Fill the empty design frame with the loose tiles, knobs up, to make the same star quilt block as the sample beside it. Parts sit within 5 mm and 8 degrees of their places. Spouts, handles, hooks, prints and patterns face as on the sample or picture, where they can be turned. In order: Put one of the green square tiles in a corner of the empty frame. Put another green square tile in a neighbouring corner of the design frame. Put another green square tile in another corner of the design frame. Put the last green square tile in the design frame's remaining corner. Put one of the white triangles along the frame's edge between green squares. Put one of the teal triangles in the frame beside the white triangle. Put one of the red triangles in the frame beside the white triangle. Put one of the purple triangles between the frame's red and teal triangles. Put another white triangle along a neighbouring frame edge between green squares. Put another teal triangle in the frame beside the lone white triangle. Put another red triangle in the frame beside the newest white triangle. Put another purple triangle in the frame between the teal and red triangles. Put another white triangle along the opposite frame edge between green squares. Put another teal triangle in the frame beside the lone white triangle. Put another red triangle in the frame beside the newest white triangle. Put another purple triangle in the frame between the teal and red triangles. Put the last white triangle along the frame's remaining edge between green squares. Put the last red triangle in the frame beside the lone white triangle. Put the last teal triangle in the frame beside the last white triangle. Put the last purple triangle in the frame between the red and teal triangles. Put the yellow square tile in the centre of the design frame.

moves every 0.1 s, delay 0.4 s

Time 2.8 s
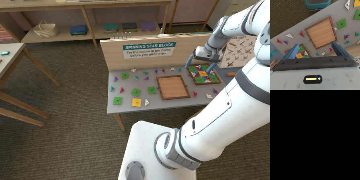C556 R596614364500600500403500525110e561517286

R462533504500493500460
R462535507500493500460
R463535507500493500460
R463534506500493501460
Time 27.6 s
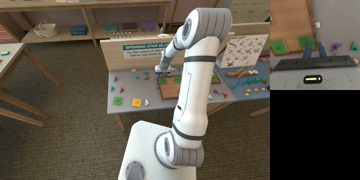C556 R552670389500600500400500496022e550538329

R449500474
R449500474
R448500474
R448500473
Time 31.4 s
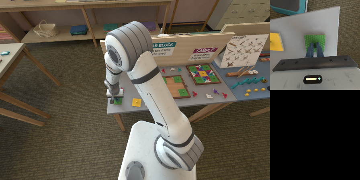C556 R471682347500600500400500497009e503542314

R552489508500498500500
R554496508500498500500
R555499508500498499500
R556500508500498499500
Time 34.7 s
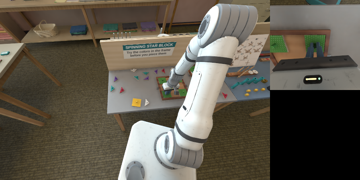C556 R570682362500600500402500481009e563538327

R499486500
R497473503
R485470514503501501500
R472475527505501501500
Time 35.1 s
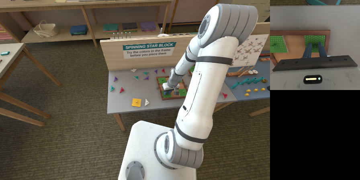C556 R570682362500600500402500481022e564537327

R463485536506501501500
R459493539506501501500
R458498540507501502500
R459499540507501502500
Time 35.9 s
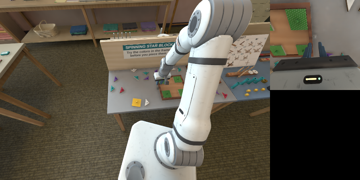C556 R549669382498599512401500483022e550534324

R459499539507501501500
R458499540508501501500
R458500540508502501500
R460502538507501502500
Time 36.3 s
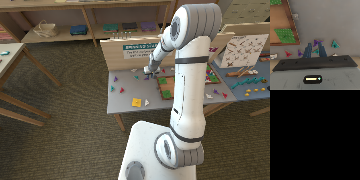C556 R531669399497598521401500485022e541540330

R464507535506501502500
R470512530506501501500
R481517518
R492519507
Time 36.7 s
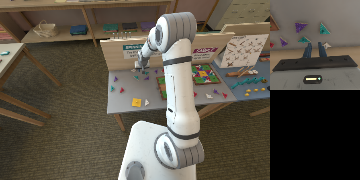C556 R513669416496595531401500487022e531548336

R499513501
hold
R500500500
hold
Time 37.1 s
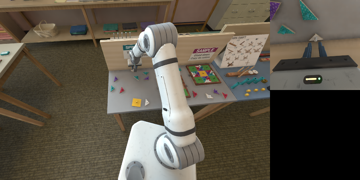C556 R503675426496593537401500488022e526556341

R500501500
R500506502
R500512505
R500513506
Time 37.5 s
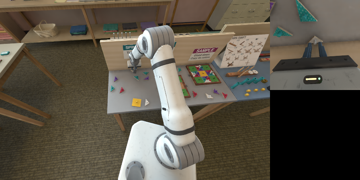C556 R502677426495593537401500488022e526557342

R500511504
hold
R500502500
hold
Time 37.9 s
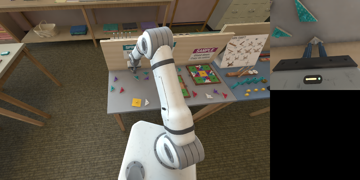C556 R502681428495593537401500488022e525560344

hold
R500499500500500500478
hold
hold
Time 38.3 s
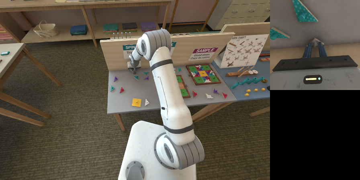C556 R502683428495593537401500488022e525562345

hold
hold
hold
R500498499
R500487499
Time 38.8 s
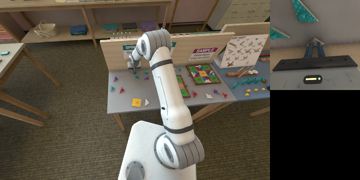C556 R502683428495593537401500488010e525562345

R503474499
R516468495
R531470490
R543480486
R548489485
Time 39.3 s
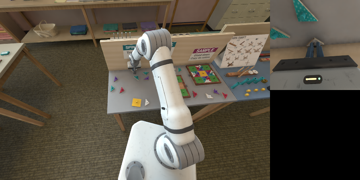C556 R502679428495593537401500488009e526558343

R550496484
R551499484
R551500483499501500500
R551500484
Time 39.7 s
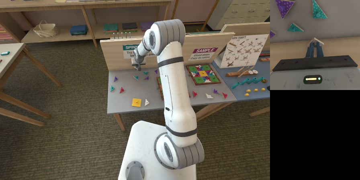C556 R516669424495593537401500488009e536548337

R551500484
R551500484
R551500483500501499500
R551501483
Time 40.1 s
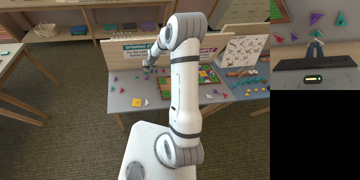C556 R538668417495593537401499489009e547543334

R550502484
R549504484
R545509485
R537515488
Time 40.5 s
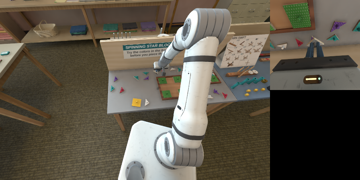C556 R559668410496593537401500490009e559540331

R522519493
R508520497
R501513499
R500505499
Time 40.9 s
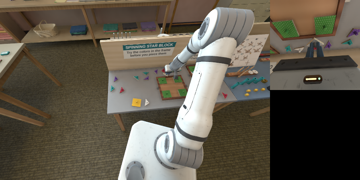C556 R579671404496593537401500490009e569542330

hold
hold
hold
hold
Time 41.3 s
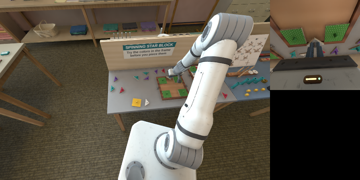C556 R583678403496593537401500490009e572545333

R499504501
R499508501500501500500
R500509502
R500507503
hold
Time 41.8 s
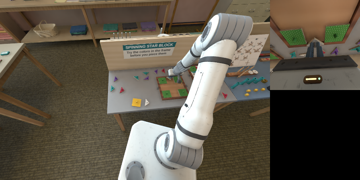C556 R583678403496593537401500490009e572545333

hold
hold
R500500501500500500513
hold
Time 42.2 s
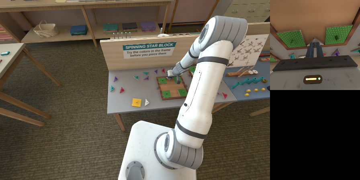C556 R583681404497593537400500491009e572547335

hold
hold
R500492500
R500479500
R492473502499500500500
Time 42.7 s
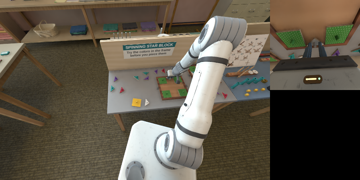C556 R583681404497593537400500491022e572547335

R478477505496500500500
R469484509493501500500
R462489512491501499500
R455494513490501499500
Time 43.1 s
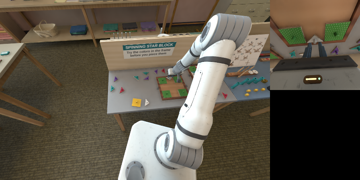C556 R582674405497593536400500491022e570543332

R448498514489501499500
R447500515489502499500
R447501515490502500500
R448503515490501500500
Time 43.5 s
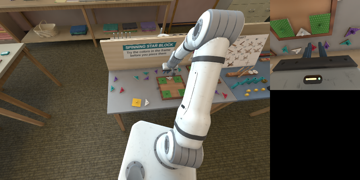C556 R566669409498597525400500491022e560543333

R451506514490501500500
R457510513491501500500
R471516509494501500500
R486520504
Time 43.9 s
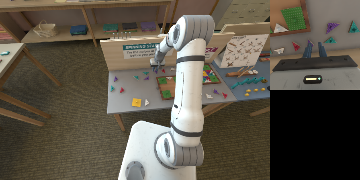C556 R543670415499600510400500493022e548550340

R496516501
hold
R500500500
hold
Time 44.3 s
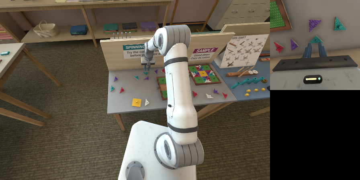C556 R530676419500600500400500495022e541559347

hold
R500505500
R500512500
R500515500
R500513500
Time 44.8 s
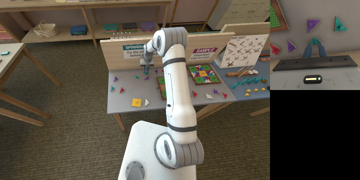C556 R530678419500600501400500495022e540560347

R500507499
hold
R500500500
hold
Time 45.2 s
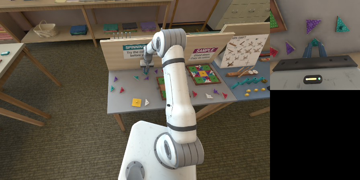C556 R530682419500600500400500495022e540563349

R500500500499500500478
hold
R500500500500500500500
hold
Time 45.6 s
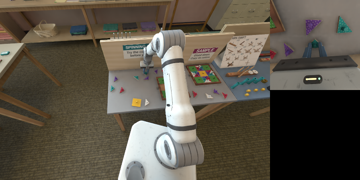C556 R530684419500600501400500495022e540564349

hold
hold
R500499499
R500490499
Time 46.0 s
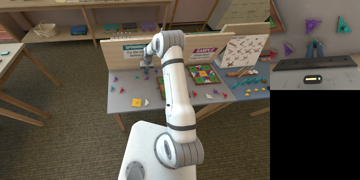C556 R530684419500600500400500495009e540564350

R501476500
R512468496500509500500
R527469490500523500500
R539478485500531500500
R545488483500533500500
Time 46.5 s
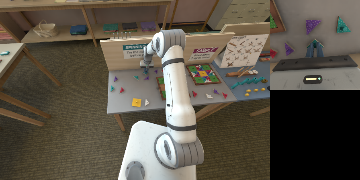C556 R530679419500600500400500495009e540561348

R548495482500534500500
R549498482500534500500
R549500482500534500500
R548500482499534499500
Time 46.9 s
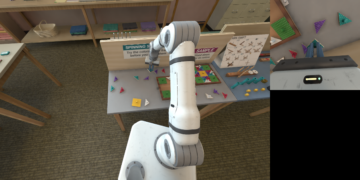C556 R545670414499600501406499533009e548552342

R548501482499534499500
R549502482500533500500
R546506483500532500500
R541512485500530499500
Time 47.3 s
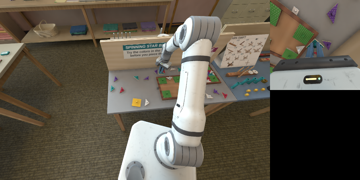C556 R565669406500600500434499575009e559548338

R527518489500521499500
R512521495
R503515499500502500500
R500507500
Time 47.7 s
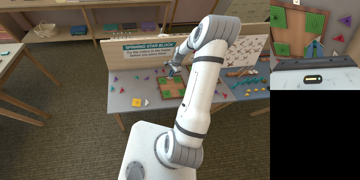C556 R585672400500600500475500597009e569547336

hold
hold
R500504500
R500509501
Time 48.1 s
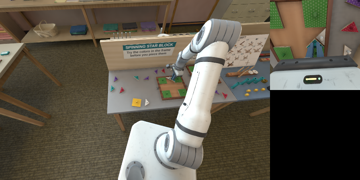C556 R588679398500600500484500599009e572550338

R501510502
R501507503
R501503502
hold
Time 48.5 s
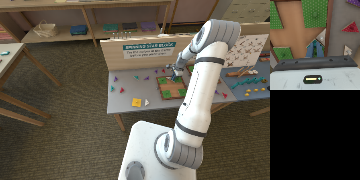C556 R588680398500600500483500599009e572552339

hold
R500500500500500500513
hold
hold
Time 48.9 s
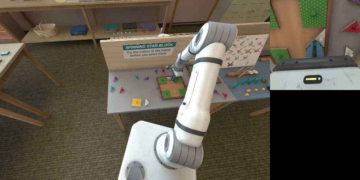C556 R588682399500600500483500599009e573553340

hold
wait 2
R500492499
R500480499
R506472494500493500500
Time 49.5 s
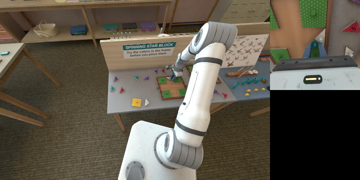C556 R588682399500600500483500599022e573553340

R517473485500481500500
R526480477500472500500
R530488472500469500500
R532494471500468500500
